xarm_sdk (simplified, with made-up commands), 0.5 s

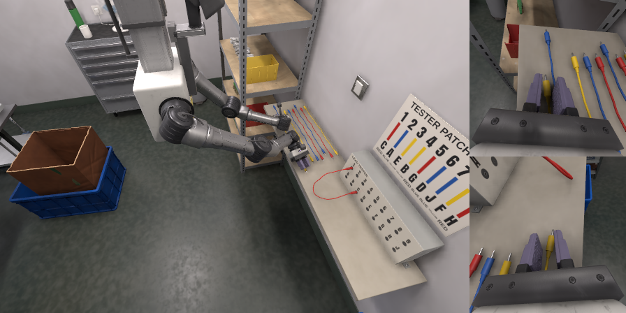R 638 -196 22, 29 -84 -47, -95 -33 0, 23. L 614 218 28, 14 87 -47, 99 -15 1, 21. Base. Camera 162 -858 1004, 9 63 -77, 99 -17 -3
right.set_servo_cartesian([638.4, -195.8, 22.4, 179.9, -62.1, -70.9])
right.set_gripper_position(205)
left.set_servo_cartesian([613.7, 218.4, 28.3, 179.2, -62.2, 82.0])
left.set_gripper_position(186)
base.move(0.0, 0.0, 0.0)

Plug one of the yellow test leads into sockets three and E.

right.set_servo_cartesian([638.7, -196.4, 20.2, 180.0, -62.0, -70.9])
left.set_servo_cartesian([612.9, 218.6, 20.8, 179.2, -62.3, 81.9])
base.move(0.1, 0.0, 0.0)
